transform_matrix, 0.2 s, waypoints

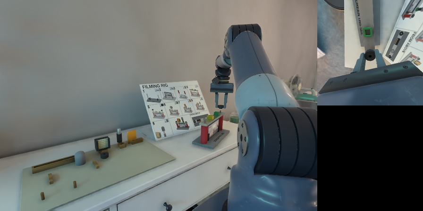R 492 -471 1062, 0 0 -100, 88 47 0, 30. Base. Camera -45 331 1263, 79 -58 -21, -59 -80 -1
matrix: -0.475 0.880 0.004 0.492 0.880 0.475 -0.004 -0.471 -0.006 0.001 -1.000 1.062; gripper: 0.030
base: 0.000 0.000 0.000

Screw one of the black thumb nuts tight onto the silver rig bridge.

matrix: -0.475 0.880 0.008 0.492 0.880 0.475 -0.003 -0.472 -0.007 0.005 -1.000 1.057; gripper: 0.024
